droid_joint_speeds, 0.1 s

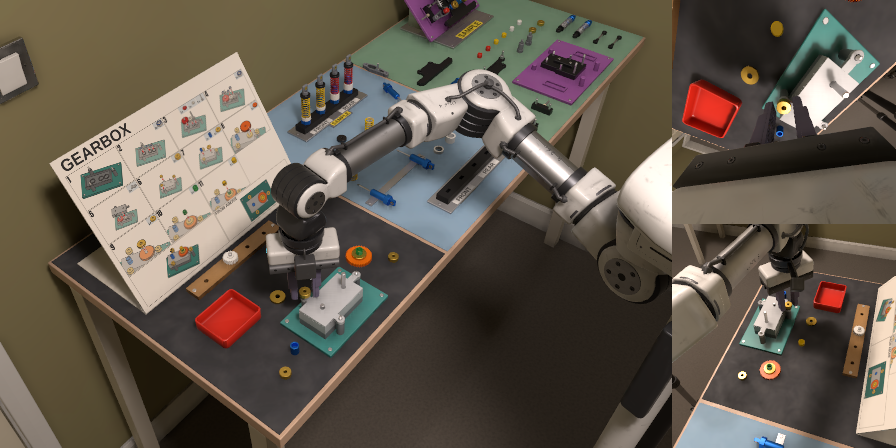R joints 2 109 -90 95 108 -88 124, 599 383 62, 0 0 -100, -52 -85 0, 25. Torso joints 513. Camera -7 815 952, 55 -45 -70, -64 -77 0

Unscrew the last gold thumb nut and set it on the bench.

[0.00, -0.05, 0.04, 0.01, -0.04, -0.05, -0.16, 0.92, 0.001]
